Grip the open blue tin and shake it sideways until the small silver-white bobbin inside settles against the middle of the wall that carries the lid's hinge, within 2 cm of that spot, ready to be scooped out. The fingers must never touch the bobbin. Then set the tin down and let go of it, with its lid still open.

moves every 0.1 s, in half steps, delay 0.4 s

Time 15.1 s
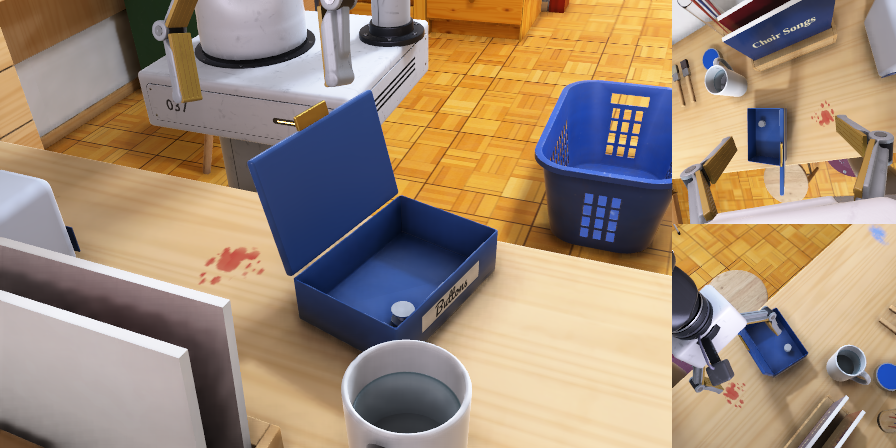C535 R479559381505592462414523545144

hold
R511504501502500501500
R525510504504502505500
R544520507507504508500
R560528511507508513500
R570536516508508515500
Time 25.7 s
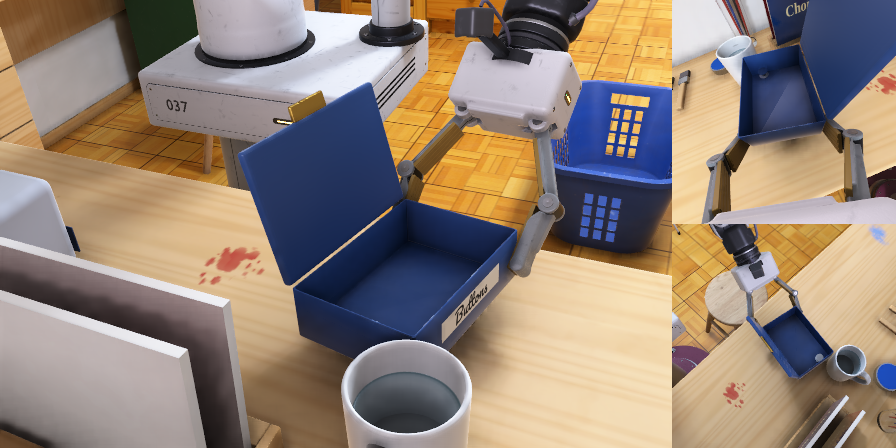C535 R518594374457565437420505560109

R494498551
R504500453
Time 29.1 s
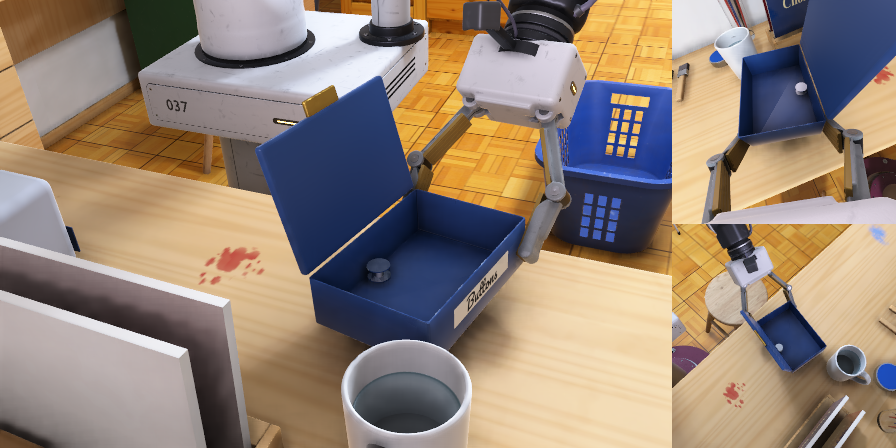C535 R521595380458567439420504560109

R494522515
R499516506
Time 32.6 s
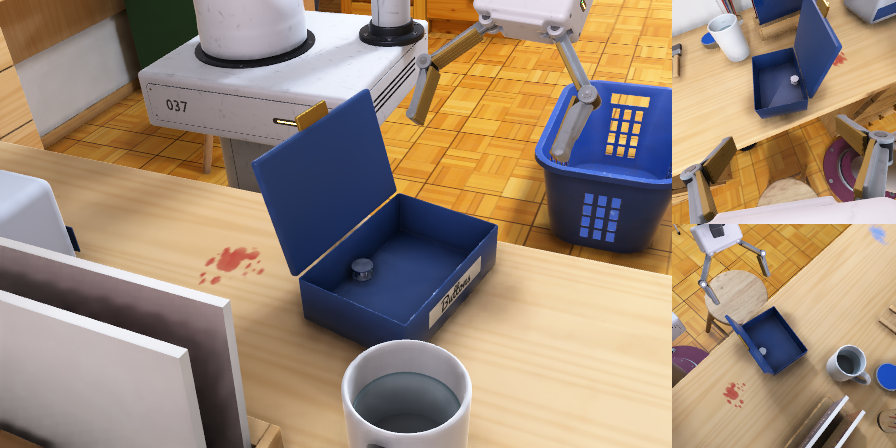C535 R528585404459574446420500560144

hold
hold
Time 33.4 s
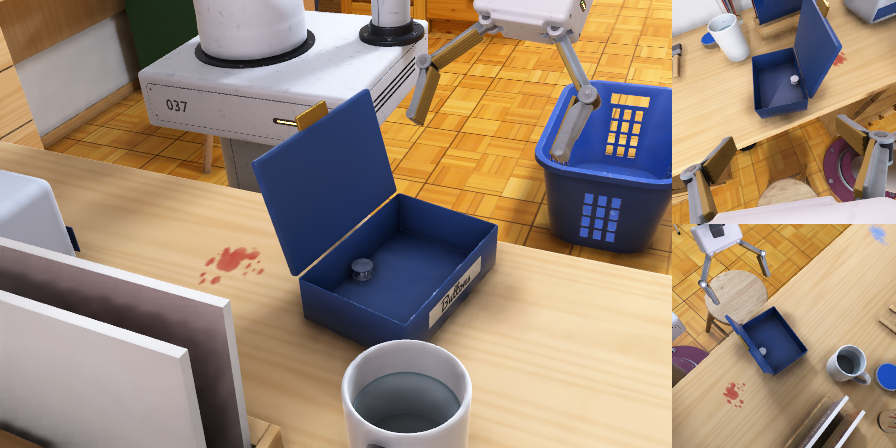C535 R528585404459574446420500560144

hold
hold
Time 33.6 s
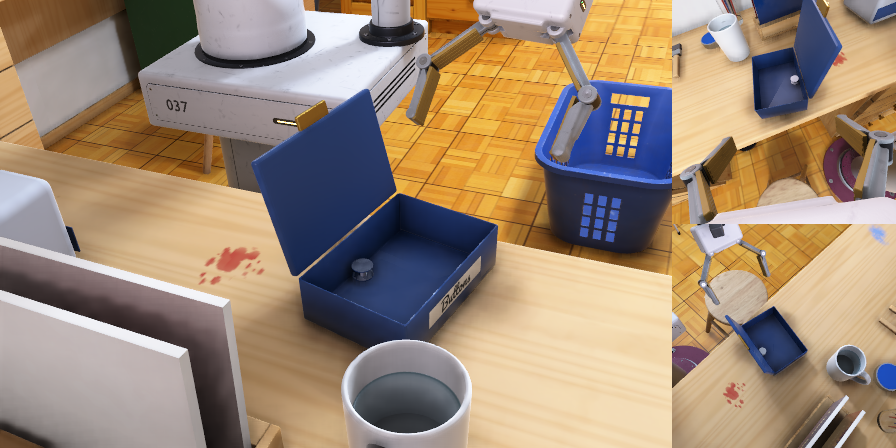C535 R528585404459574446420500560144

done
